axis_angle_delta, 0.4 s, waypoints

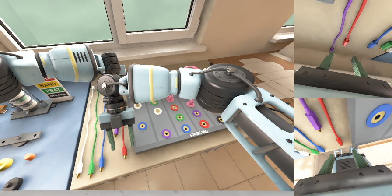R 339 87 67, -65 -14 -75, 20 -98 0, 56. L 746 189 69, 65 17 -74, -23 97 2, 56. Base. Head 0 48. Camera 226 0 435, 67 0 -74, 0 -100 0

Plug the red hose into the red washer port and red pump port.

right position: 0.0 0.0 -0.4; rotation: 0.11 -0.99 0.01 0.1
left position: 0.0 0.0 -0.5; rotation: -0.13 0.32 -0.94 0.2
base: 0.0 0.0 0.0
head: 0.0 -0.1
